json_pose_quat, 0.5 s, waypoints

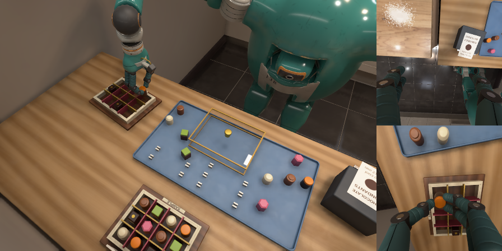R 418 -412 83, 0 0 -100, 99 -13 0, 14, tips 0 -16 145, 12 15 147, -12 15 146. L 341 440 295, 0 0 -100, 0 -100 0, 126, tips 0 75 145, 12 -74 147, -12 -74 147. Base. Camera 816 25 614, -51 -32 -80, -52 85 -1
{"right": {"position": [0.418, -0.412, 0.083], "rotation": [0.002, 0.751, 0.660, 0.000], "gripper": 0.014, "thumb": [0.000, -0.016, 0.145], "index": [0.012, 0.015, 0.147], "middle": [-0.012, 0.015, 0.146]}, "left": {"position": [0.341, 0.440, 0.295], "rotation": [0.000, 1.000, 0.001, 0.000], "gripper": 0.126, "thumb": [0.000, 0.075, 0.145], "index": [0.012, -0.074, 0.147], "middle": [-0.012, -0.074, 0.147]}, "base": [0.000, 0.000, 0.000]}

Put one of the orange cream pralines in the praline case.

{"right": {"position": [0.418, -0.413, 0.075], "rotation": [0.004, 0.749, 0.662, -0.001], "gripper": 0.000, "thumb": [0.000, -0.011, 0.144], "index": [0.012, 0.010, 0.145], "middle": [-0.012, 0.011, 0.145]}}
